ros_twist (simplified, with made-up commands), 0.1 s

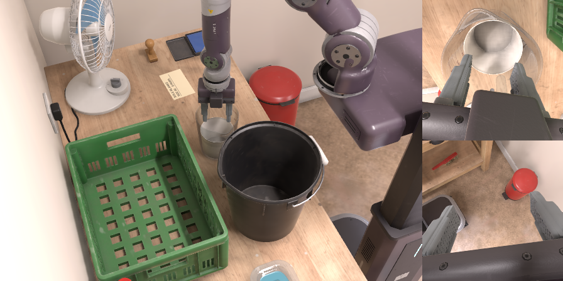R 347 -246 386, 39 48 -78, 90 -38 22, 94. L 252 420 140, 0 0 -100, 39 92 0, 53. Camera -632 748 1182, 60 -21 -77, -35 -94 -2

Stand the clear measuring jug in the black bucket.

right_twist: {linear: {x: 0.000, y: 0.000, z: 0.000}, angular: {x: 0.00, y: 0.00, z: 0.00}}
right_gripper: {position: 0.094}
left_twist: {linear: {x: 0.001, y: 0.001, z: 0.013}, angular: {x: 0.00, y: 0.00, z: 0.00}}
left_gripper: {position: 0.093}
